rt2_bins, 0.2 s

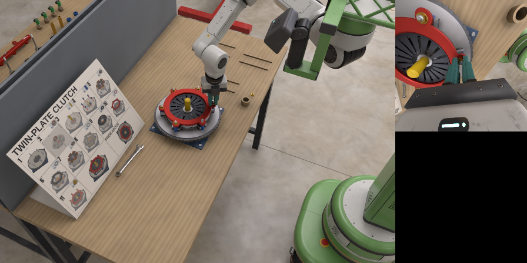R 729 88 108, 0 1 -100, -85 -53 -1, 12. Base. Camera 345 1072 1250, 26 -56 -79, -91 -42 0

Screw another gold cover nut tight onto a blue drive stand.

0 128 128 128 126 129 91 193 128 128 128
